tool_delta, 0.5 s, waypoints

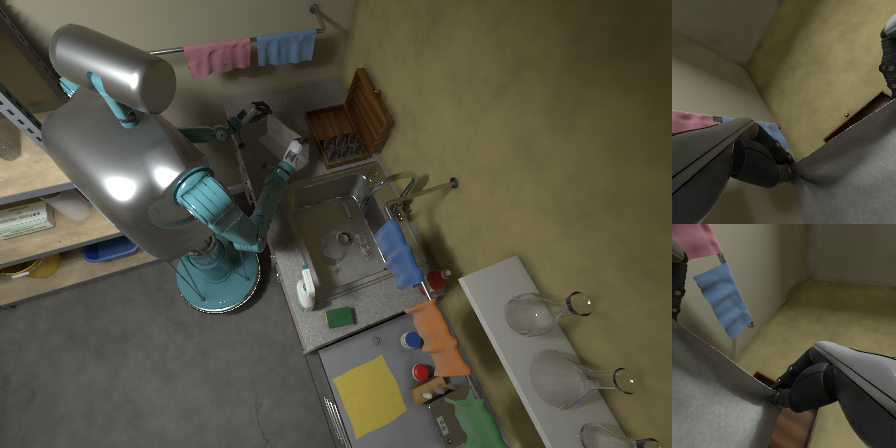R 33 1117 856, 43 40 81, 27 -91 31, 0, tips 15 41 125, 22 48 125, 8 49 125. L -120 1116 990, 75 40 53, -27 91 -31, 0, tips 14 -43 124, 22 -48 125, 4 -48 126. Base. Camera 1278, 14 91 40, 99 -15 0

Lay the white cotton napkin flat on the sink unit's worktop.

R485479568515500502500t504534482i496478489m497490495 L486522568485500497500t506468483i496520489m502512492 B500500500
